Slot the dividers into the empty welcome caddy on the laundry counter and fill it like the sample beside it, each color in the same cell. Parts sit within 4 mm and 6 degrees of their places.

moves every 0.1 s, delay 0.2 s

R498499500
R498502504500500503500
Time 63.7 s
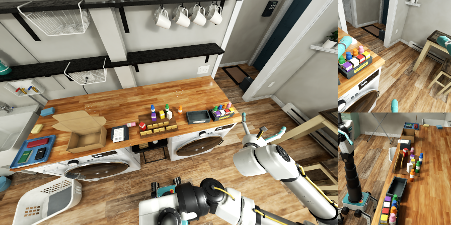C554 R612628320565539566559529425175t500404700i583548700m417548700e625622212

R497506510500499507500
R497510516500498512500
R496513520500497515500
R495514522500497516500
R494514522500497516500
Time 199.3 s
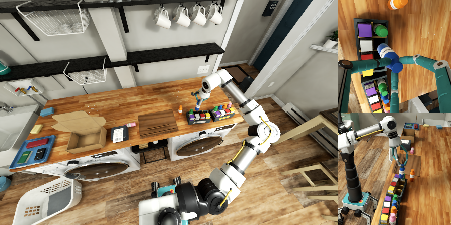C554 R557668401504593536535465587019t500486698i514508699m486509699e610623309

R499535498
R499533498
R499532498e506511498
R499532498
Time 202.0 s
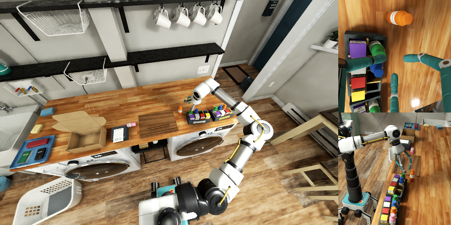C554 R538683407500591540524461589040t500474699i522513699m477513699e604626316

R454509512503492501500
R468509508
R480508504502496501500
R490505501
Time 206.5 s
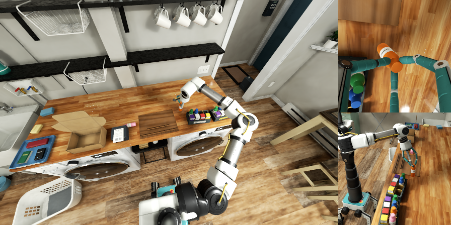C554 R526676411497591541521461589019t500485698i515508699m486507699e593621323

R561458486497509500500e526494477
R566466485497509499500e529498475
R569472484497509499500i480491492m521490491e529501475
R568481484497508499500e529505475
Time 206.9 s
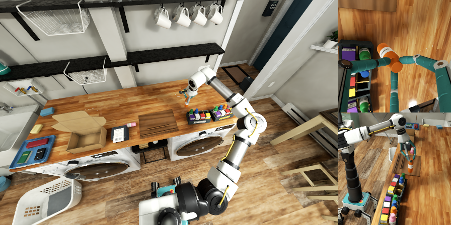C554 R543662408500593538529464588019t500485698i515508699m486507699e600618316

R564490485498508499500e528508477
R553503488498508499500
R539513491498508499500
R523518494
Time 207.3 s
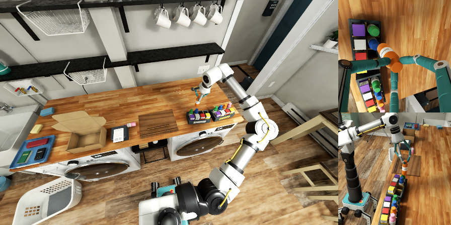C554 R563659404504593535537466586019t500485698i515508699m486508699e608619309

R511517496499504499500
hold
hold
hold
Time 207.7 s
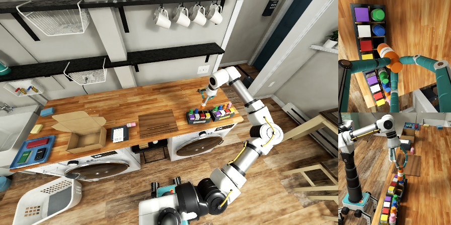C554 R569664403506594534541467585019t500485698i515508699m486508699e611622307

R498499498
hold
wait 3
Rt500511497i479491492m522491492
hold
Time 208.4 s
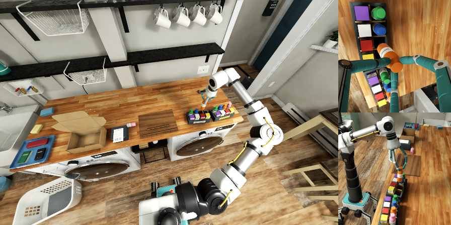C554 R569665403507594534541467585019t500485698i515508699m486508699e611622307

hold
R498503498
R497509498501500500500
R497519498502500500500
